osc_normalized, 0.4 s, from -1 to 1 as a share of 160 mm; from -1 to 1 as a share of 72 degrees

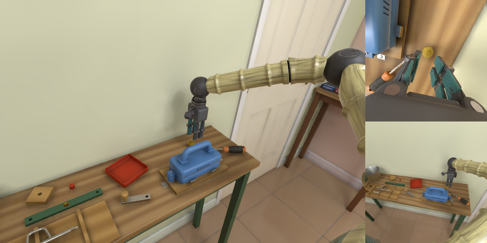R 785 -376 937, 0 0 -100, 100 -5 0, 34. Base. Camera 191 196 1514, 65 -54 -53, -60 -80 7

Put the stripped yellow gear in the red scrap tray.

[0.006, -0.002, -0.113, 0.000, 0.000, 0.000, 0.57, 0.000, 0.000, 0.000]
